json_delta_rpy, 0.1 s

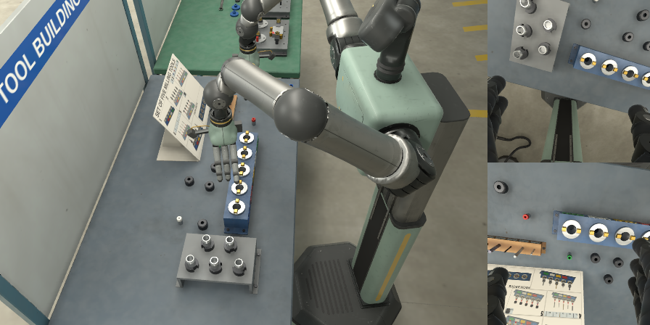R 372 -429 363, 0 0 -100, 0 100 0, 126, tips 0 -75 145, 23 74 147, 0 74 147, -23 74 147. L 488 6 446, 0 0 -100, 0 -100 0, 126, tips 0 75 145, 23 -73 147, 0 -73 147, -23 -103 129. Base. Camera 475 819 1346, -3 -66 -75, -99 10 -5

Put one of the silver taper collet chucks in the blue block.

{"left": {"position": {"x": 9.1, "y": 9.1, "z": -15.8}, "rotation": {"roll": 0.0, "pitch": 0.0, "yaw": 1.0}, "grip": 0.90, "thumb": {"thumb_x": 0.0, "thumb_y": -3.8, "thumb_z": 0.1}, "index": {"index_x": 0.0, "index_y": 3.0, "index_z": 0.2}, "middle": {"middle_x": 0.0, "middle_y": 3.0, "middle_z": 0.2}}}
